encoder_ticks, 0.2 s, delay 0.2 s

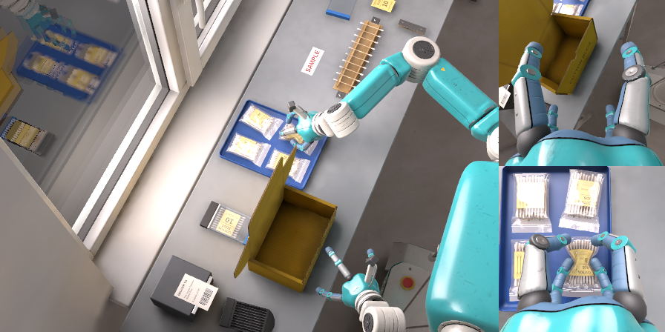R joints 94 55 -61 104 -122 87 27, 627 -182 32, 61 -4 -79, -61 -66 -43, 44, tips 0 -29 123, 27 0 122, 0 28 123, -28 0 123. L joints 6 118 46 141 114 -44 135, 370 177 159, 50 -55 -67, -56 -80 23, 126, tips 0 73 123, 73 0 123, 0 -73 123, -73 0 123. Torso joints 155. Base. Camera 369 661 1808, 17 -36 -92, -93 -36 -3
3113,2670,1350,3226,656,3034,2355,44,0,-29,123,27,0,122,0,28,123,-28,0,123,2116,3388,2571,3656,3349,1550,3589,126,0,73,123,73,0,123,0,-73,123,-73,0,123,155,0,0,2048

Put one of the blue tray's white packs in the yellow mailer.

3121,2674,1355,3236,665,3045,2359,48,0,-30,123,31,0,123,0,31,124,-31,0,124,2116,3388,2571,3656,3349,1549,3589,126,0,73,123,73,0,123,0,-73,123,-73,0,123,155,0,0,2048
